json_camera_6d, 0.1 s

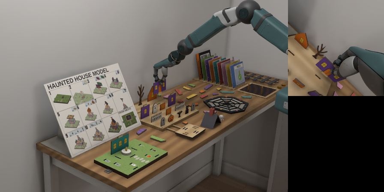R 79 -67 2163, -7 91 41, -80 -29 52, 0, tips 15 40 124, 21 55 126, 4 55 125. Base. Camera 1620, 3 -94 -35
{"arm": {"position": [0.079, -0.067, 2.163], "rotation": [-0.594, 0.293, -0.749, -0.801, -0.293, 0.521], "gripper": 0.000, "thumb": [0.015, 0.040, 0.124], "index": [0.021, 0.055, 0.126], "middle": [0.004, 0.055, 0.125]}, "base": [0.000, 0.000, 0.000]}

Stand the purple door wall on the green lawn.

{"arm": {"position": [0.117, -0.077, 2.138], "rotation": [-0.601, 0.291, -0.744, -0.796, -0.294, 0.529], "gripper": 0.000, "thumb": [0.016, 0.049, 0.121], "index": [0.020, 0.048, 0.123], "middle": [0.004, 0.052, 0.124]}, "base": [0.000, 0.000, 0.000]}
